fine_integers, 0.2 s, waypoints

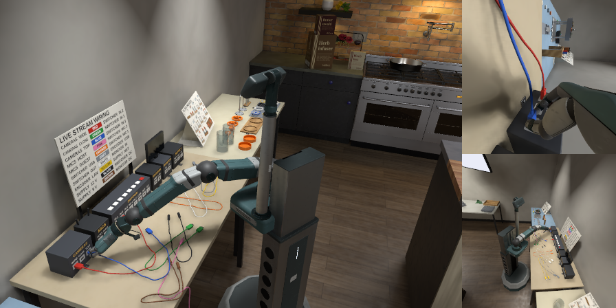R 286 813 905, 65 39 -65, -52 85 -1, 6, tips 20 32 124, 19 62 125, 7 45 63. Base. Camera -992 1138 2043, 67 -56 -48, -63 -78 3
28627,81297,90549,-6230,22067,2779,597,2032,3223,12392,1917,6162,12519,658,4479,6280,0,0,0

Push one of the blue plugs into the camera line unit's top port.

29573,81584,90426,-6133,22089,2731,0,1954,5617,11497,1974,3719,11426,657,4481,6271,-16,0,-5
